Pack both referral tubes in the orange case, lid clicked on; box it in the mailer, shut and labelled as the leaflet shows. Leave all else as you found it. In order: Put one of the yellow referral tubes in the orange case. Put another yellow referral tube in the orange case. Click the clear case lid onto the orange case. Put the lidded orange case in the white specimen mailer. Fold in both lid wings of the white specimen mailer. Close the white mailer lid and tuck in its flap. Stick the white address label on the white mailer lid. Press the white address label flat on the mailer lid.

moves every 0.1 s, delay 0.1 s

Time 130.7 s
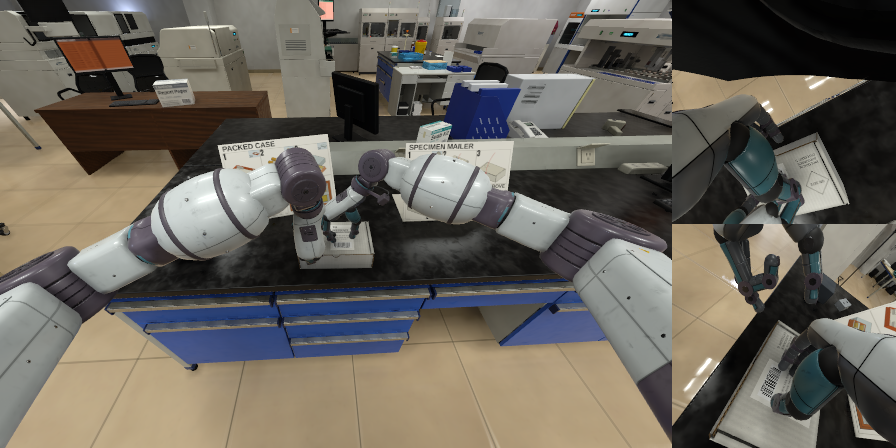C543 R506633382513599500401513498040t521528653i530588655m506589654e614577319 L483615363499571571481430569046t521487653i521397655m508446593e386585302

R501502500
R501495502
R500489507
R499491525e488492510
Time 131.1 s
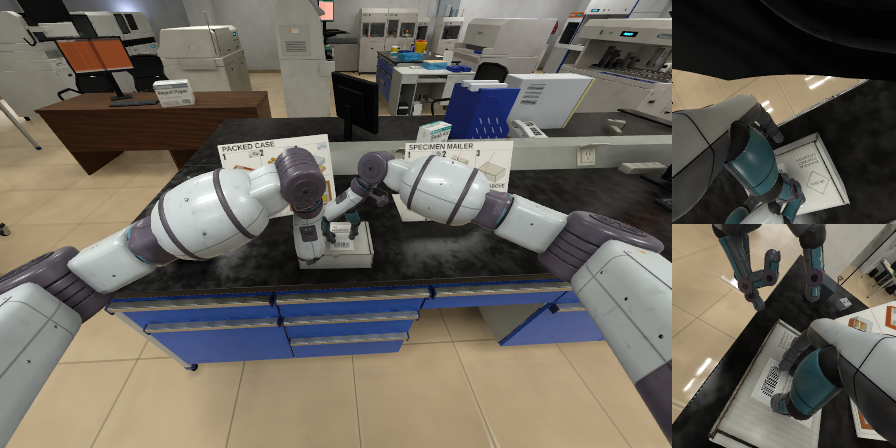C542 R506631383512599500401512498040t521528653i529588655m506589654e613576319 L483614363499571571481430569046t521487653i521397655m508446593e386585302

R499499538e479494514
R499507530
R500511515
R501509504
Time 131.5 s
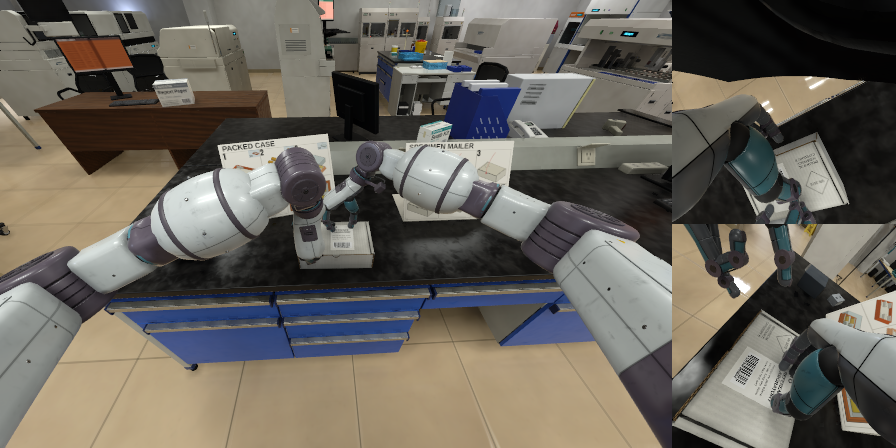C543 R506633394512599499401512498040t521528653i529588655m506589654e607576323 L483614363499571571481430569046t521487653i521397655m508446593e386584302

R501502500
R503496500
R507490500i501500500
R523491501
